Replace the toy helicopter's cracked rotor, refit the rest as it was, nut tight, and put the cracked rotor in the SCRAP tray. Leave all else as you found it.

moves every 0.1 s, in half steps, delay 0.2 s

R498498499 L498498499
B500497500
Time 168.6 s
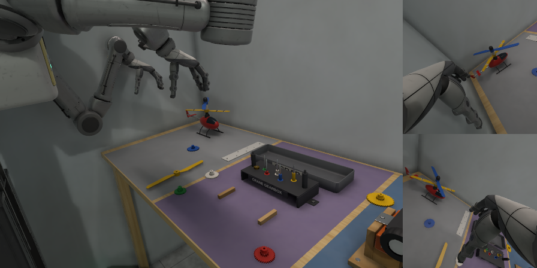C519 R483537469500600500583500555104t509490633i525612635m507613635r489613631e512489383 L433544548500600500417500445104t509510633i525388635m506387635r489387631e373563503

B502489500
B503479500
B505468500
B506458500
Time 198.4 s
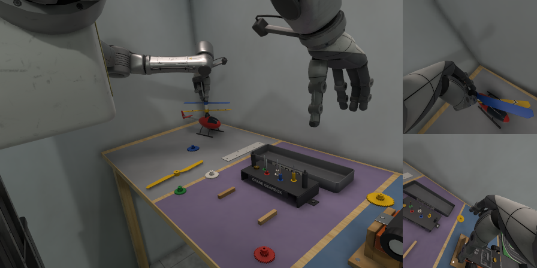C519 R556537367500600500583500555104t509490633i525612635m507613635r489613631e566478271 L497562544501600500532500405010t516465634i526438635m506439635r489454560e420509495

L498500496499440502500t500495499i499503499m500502499
L498498496500476503500t500501500i500499500m499500500
L495496496m500499500
L494494498t500501500i500499500
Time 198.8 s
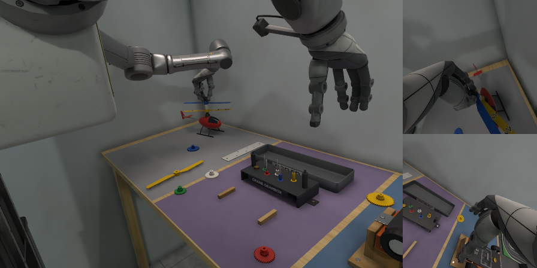C519 R556537367500600500583500555104t509490633i525612635m507613635r489613631e565478271 L497562544501600499585499447011t516465634i526437636m507438635r489454560e439512490

L496494499m500499500
L498496499500504500500t500502500i500498500m500497500
L500498497500536500500t499505500i500494500m500492500r500501503e466494513
L498498499501572498500i500494500m500492500r500502506
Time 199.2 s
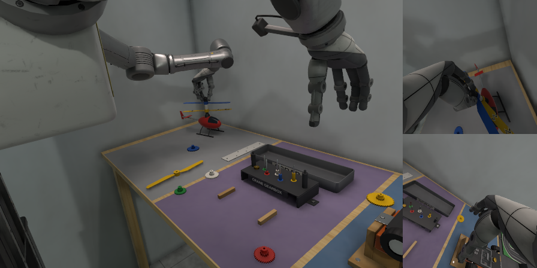C519 R556537367500600500583500555104t509490633i525612635m507613635r489613631e565478271 L497561544500600500586500449015t516467634i526436636m506437635r489454560e440512490

L496498499500592500500t500502500r500502508
L496496499498596499500t500499500r500502507e404478524
L497498497498596499500r500501505
L497498497498594499500m501501500
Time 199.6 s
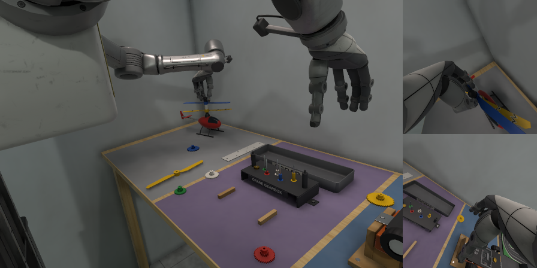C519 R556537367500600500583500555104t509490633i525612635m507613635r489613631e565478271 L497561544499600500556501417026t515472634i526430636m506429635r489456566e427510494

L498498496498596499500e413460514
L498496499500596497500r500500501
L497496497500596497500
L497498497500596497500
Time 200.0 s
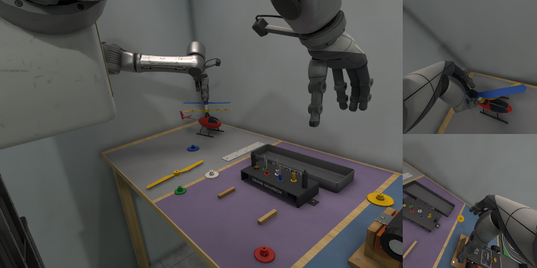C519 R556537367500600500583500555104t509490633i525612635m507613635r489613631e565478271 L497561544499600500489500401025t515470634i526429636m507429635r489457571e407503498

L498496499498596496500
L499496502498592496500
L499494502500560497500
L500492500
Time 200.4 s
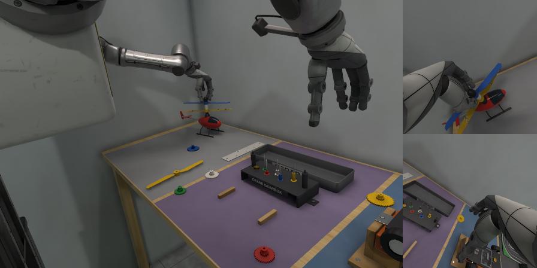C519 R556537367500600500583500555104t509490633i525612635m507613635r489613631e565478271 L497562544499600500427499432025t515470634i526429636m507429635r489457571e395494499

L498494499500504497500
hold
hold
L500500497
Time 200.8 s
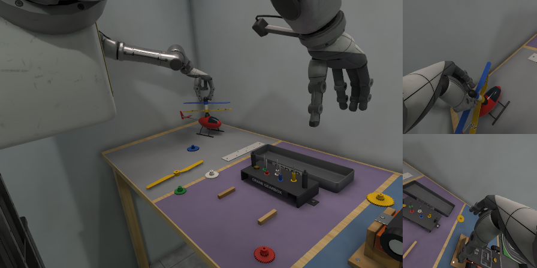C519 R556537367500600500583500555104t509490633i525612635m507613635r489613631e565478271 L497561544500600500411500454025t515470634i526429636m507429635r489457571e394489500

L501502496t500498500i500503500m500501500
L501500496t501495500i500506500m500505500
Li500506500
Lt501495500i499507499m500505500
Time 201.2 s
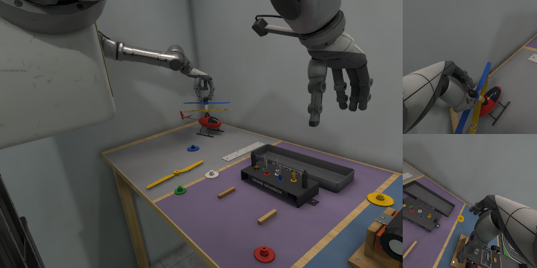C519 R556537367500600500583500555104t509490633i525612635m507613635r489613631e565478271 L497561544501600500411501454025t515470634i526429636m507429635r489457571e394490500

Lt501496500i499506499m500505500
Lt500501500i500501500m500505500
Lt500495498i499502499m499501499
Lt501488496i499505498m499503498r500499497
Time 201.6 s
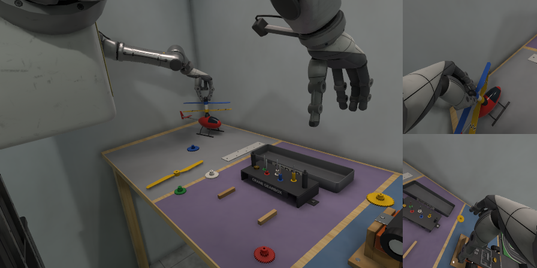C519 R556537367500600500583500555104t509490633i525612635m507613635r489613631e565478271 L497561544501600500411501454014t516466635i526436636m507434635r489457571e394490500

Lt501486496i499506498m499504498r500500497
L500502497t501488497m500504498r500500497
L500504497500494500500t501489497m500505498r500500497
L500506497499458502500t501488497i499506498r500500497e506542492
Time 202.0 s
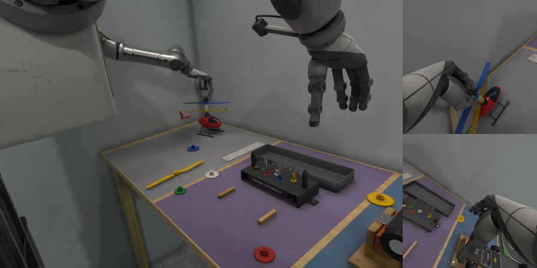C519 R556537367500600500583500555104t509490633i525612635m507613635r489613631e565478271 L497562544501600500411501454012t516464634i526437635m506436635r489456569e394490500

L500506497500418503500t501487496m500506498r500500497
L500504497502398501500t501485495i498507497m500506497r500499497
L500504497502394501500t501485495i498508497m500507497r500499497
L500504497502392501500t501485495r500499497
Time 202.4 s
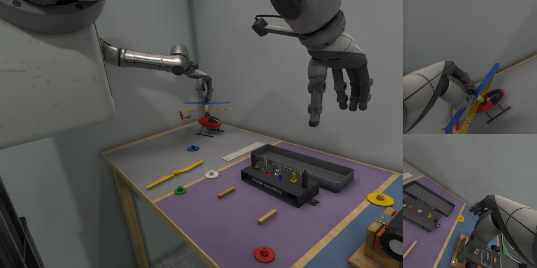C519 R556537367500600500583500555104t509490633i525612635m507613635r489613631e565478271 L497562544500600499429499430010t516463634i526438635m507436635r489456565e395496498

L500504497502392501500t500485495
L500504497502394501500t500485495r500499498e602532486
L498502499502394501500t500485495
L498502499500394503500t500485495r500498499
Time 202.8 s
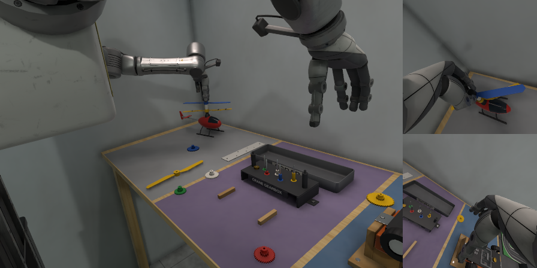C519 R556537367500600500583500555104t509490633i525612635m507613635r489613631e566478271 L497562544501600500500500400010t516463634i526438635m507436634r489455562e409508496

L498502496500402503500t500489497i499506498m500505498r500499500e618516471
L498500496500438503500t500496499i499502499m500502499r500501500
L498498496500476503500t500501500i500499500m500499500
L495496496
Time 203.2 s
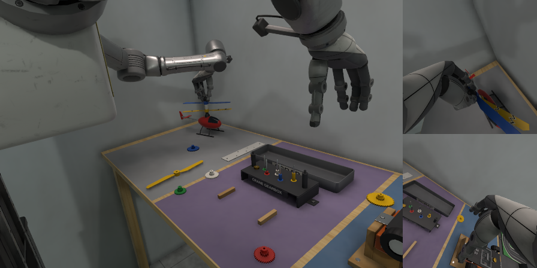C519 R556537367500600500583500555104t509490633i525612635m507613635r489613631e566478271 L498562544500600500573500431010t516463634i526438635m507436635r489453560e432512492

L495494496t500501500i500499500
Lm500499500
L498496499500506500500t500503500i500497500m500497500
L498498499500542500500t499504500i500496500m500495500
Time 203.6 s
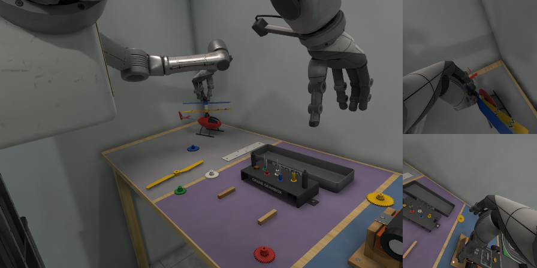C519 R556537367500600500583500555104t509490633i525612635m507613635r489613631e565478271 L497562544500600500576500435014t516465634i526436635m507434635r489455560e435512491

L498498499500582500500t500503500
L496496499498602499500t500501500m500498500r500500501e396474528
L496496499498606499500i500497500r500501505
L497498497498606499500t500501500i499498500r500501507
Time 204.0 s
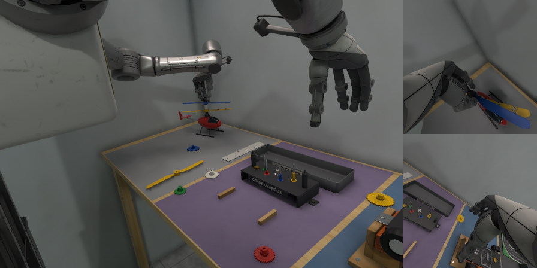C519 R556537367500600500583500555104t509490633i525612635m507613635r489613631e565478271 L498561544499600500544501410022t515469634i526432635m507429635r489455560e426512493

L500498497500606497500i499498500r500501506e409458513
L500498497498606496500r500501505
L497496497498606496500r500500504
L497496497500604497500r500500503
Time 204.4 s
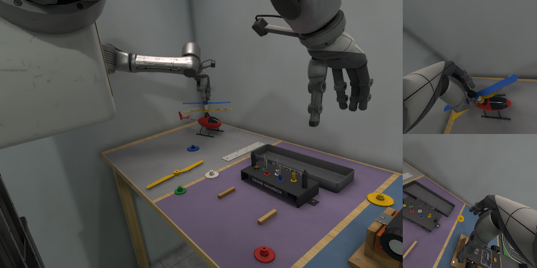C519 R556537367500600500583500555104t509490633i525612635m507613635r489613631e565478271 L498562544499600500468500405024t515469634i526429635m507429635r489456568e405504497

L497494500500596497500
L499492502498562496500
hold
L500496497500504497500
